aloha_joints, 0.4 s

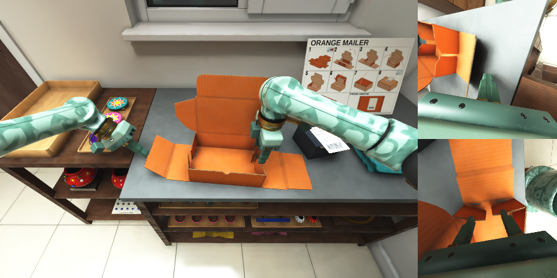R joints 79 30 -73 91 109 -116 5, 533 -143 844, 1 0 -100, -100 -3 -1, 57. L joints 81 48 -91 71 144 -73 24, 553 239 796, -4 -63 -77, 4 77 -64, 0. Torso joints 258. Base. Head 2 48. Camera 177 4 1291, 67 2 -74, 3 -100 0
[1.408, 0.844, -1.583, 1.243, 2.522, -1.271, 0.417, 0.00, 1.373, 0.519, -1.282, 1.592, 1.907, -2.032, 0.087, 0.51, 0.258, 0.000, 0.000, 0.000, 0.035, 0.839]

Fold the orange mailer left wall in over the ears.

[1.358, 0.817, -1.557, 1.198, 2.551, -1.260, 0.358, 0.00, 1.358, 0.512, -1.283, 1.570, 1.891, -2.023, 0.069, 0.53, 0.258, 0.000, 0.000, 0.000, 0.034, 0.839]
